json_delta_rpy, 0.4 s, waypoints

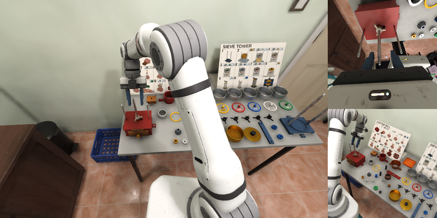R 452 327 206, -48 -6 -88, 13 -99 0, 46. Base. Camera -1 157 731, 63 5 -78, 8 -100 0

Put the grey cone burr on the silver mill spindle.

{"arm": {"position": {"x": -5.2, "y": -43.1, "z": 47.8}, "rotation": {"roll": 0.1, "pitch": 0.1, "yaw": -1.4}, "grip": 0.48}, "base": {"forward": -0.1, "left": 0.0, "turn_left": 0.0}}
